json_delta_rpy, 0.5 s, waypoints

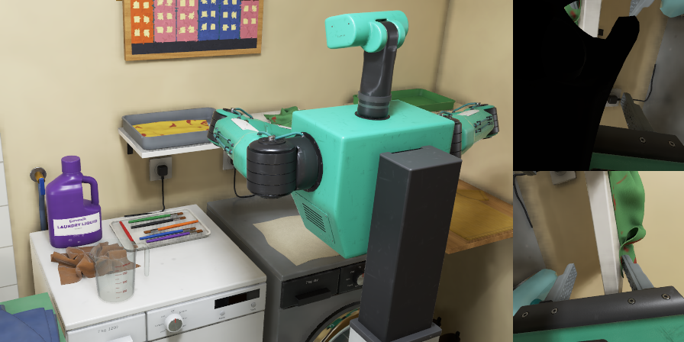R 716 -347 290, 96 11 -24, 24 2 97, 70. L 692 -221 290, 96 -14 -25, -24 5 -97, 72. Base. Camera -997 898 991, 80 -46 -38, -48 -88 5

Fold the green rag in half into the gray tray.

{"right": {"position": {"x": -0.6, "y": -0.1, "z": -5.5}, "rotation": {"roll": -0.2, "pitch": 1.4, "yaw": -0.4}, "grip": 0.63}, "left": {"position": {"x": -17.9, "y": 0.7, "z": -2.0}, "rotation": {"roll": -0.2, "pitch": 0.3, "yaw": 0.1}, "grip": 0.63}, "base": {"forward": 0.0, "left": 0.2, "turn_left": 0.0}}
